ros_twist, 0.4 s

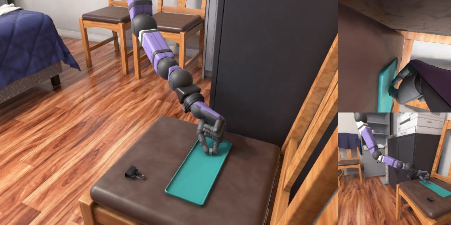R 505 -426 494, 19 -80 -57, 97 25 -1, 0, tips 15 41 122, 16 62 122, 6 34 76, -8 29 68, -18 30 60. Base. Camera 668 -1035 1002, -37 77 -53, 90 43 0

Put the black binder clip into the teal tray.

twist: {linear: {x: -0.003, y: 0.002, z: 0.048}, angular: {x: 0.02, y: -0.05, z: -0.02}}
gripper: {position: 0.012}
thumb: {thumb_x: -0.002, thumb_y: -0.035, thumb_z: 0.001}
index: {index_x: -0.003, index_y: 0.019, index_z: 0.001}
middle: {middle_x: 0.000, middle_y: 0.003, middle_z: 0.016}
ring: {ring_x: 0.001, ring_y: 0.000, ring_z: 0.008}
little: {little_x: -0.001, little_y: 0.002, little_z: 0.015}
cmd_vel: {linear: {x: 0.000, y: 0.000}, angular: {z: 0.000}}
